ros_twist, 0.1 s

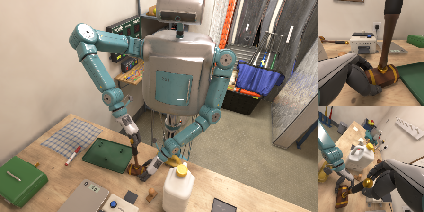R 441 -111 1191, 0 0 -100, 59 81 0, 32, tips 15 24 124, 24 70 125, 6 70 125. L 442 -83 933, 2 -67 -74, -100 -3 0, 49, tips 15 -13 124, 21 -77 126, 4 -78 125. Base. Camera 910 142 1829, -74 -20 -64, -27 96 1

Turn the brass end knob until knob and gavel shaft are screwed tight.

right_twist: {linear: {x: 0.002, y: 0.005, z: -0.003}, angular: {x: 0.00, y: -0.01, z: 0.54}}
right_gripper: {position: 0.032}
right_thumb: {thumb_x: 0.000, thumb_y: 0.000, thumb_z: 0.000}
right_index: {index_x: 0.000, index_y: 0.000, index_z: 0.000}
right_middle: {middle_x: 0.000, middle_y: 0.000, middle_z: 0.000}
left_twist: {linear: {x: 0.000, y: 0.000, z: 0.000}, angular: {x: 0.00, y: 0.00, z: 0.00}}
left_gripper: {position: 0.034}
left_thumb: {thumb_x: 0.000, thumb_y: 0.000, thumb_z: 0.000}
left_index: {index_x: 0.000, index_y: 0.000, index_z: 0.000}
left_middle: {middle_x: 0.000, middle_y: 0.000, middle_z: 0.000}
cmd_vel: {linear: {x: 0.000, y: 0.000}, angular: {z: 0.00}}
